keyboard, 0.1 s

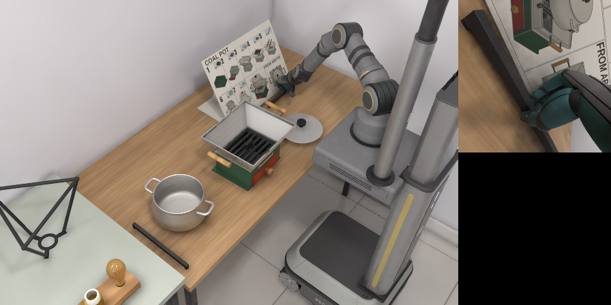R 245 1378 1710, 23 93 30, -78 0 63, 7, tips 13 29 104, 18 49 105, 3 49 105. Base. Camera 1396, 0 72 69, 100 0 0

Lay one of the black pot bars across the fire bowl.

> r5 x7
